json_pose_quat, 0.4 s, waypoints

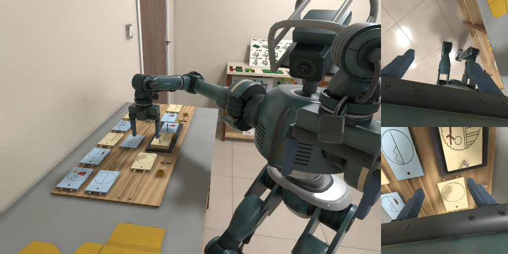R 310 -473 98, 0 1 -100, -70 72 0, 84. L 357 215 309, 0 0 -100, 0 -100 0, 110. Base. Camera 717 336 560, -55 -71 -43, -79 61 2
{"right": {"position": [0.310, -0.473, 0.098], "rotation": [0.003, -0.377, 0.926, 0.003], "gripper": 0.084}, "left": {"position": [0.357, 0.215, 0.309], "rotation": [0.000, 1.000, 0.001, 0.001], "gripper": 0.110}, "base": [0.000, 0.000, 0.000]}

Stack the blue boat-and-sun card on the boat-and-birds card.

{"right": {"position": [0.460, -0.460, 0.097], "rotation": [0.003, -0.380, 0.925, 0.000]}}
